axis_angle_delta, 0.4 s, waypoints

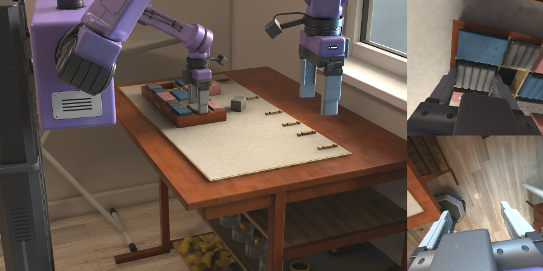R 476 -489 318, 0 0 -100, 0 -100 0, 94. L 409 271 54, -1 0 -100, -19 98 0, 67. Base. Camera 46 -1490 679, 20 91 -37, 98 -21 -1

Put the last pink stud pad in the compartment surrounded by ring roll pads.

left position: 0.0 0.0 0.5; gripper: 8.2
base: 0.0 0.0 0.0
